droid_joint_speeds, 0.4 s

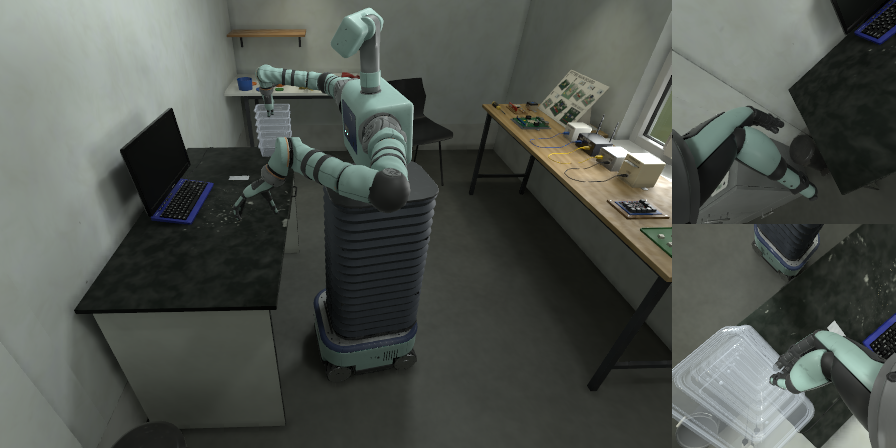R joints 1 82 13 77 108 -114 -61, 319 -700 249, -6 -73 -68, 11 67 -74, 4, tips 12 32 105, 17 48 105, 3 48 105. L joints 38 90 -27 134 88 -83 83, 420 300 303, 0 0 -100, -100 0 0, 81, tips 13 10 103, 18 -89 104, 3 -90 105. Torso joints 284. Base. Camera 388 1199 881, -17 -80 -57, -98 20 0

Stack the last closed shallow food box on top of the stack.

[0.00, 0.00, 0.00, 0.00, 0.00, 0.00, 0.00, 0.78, -0.001, -0.035, 0.003, 0.001, 0.028, 0.002, 0.000, 0.030, 0.002, 0.00, 0.00, 0.00, 0.00, 0.00, 0.00, 0.00, 0.00, 0.000, 0.000, 0.000, 0.000, 0.000, 0.000, 0.000, 0.000, 0.000, 0.000, 0.000, 0.000, 0.000]
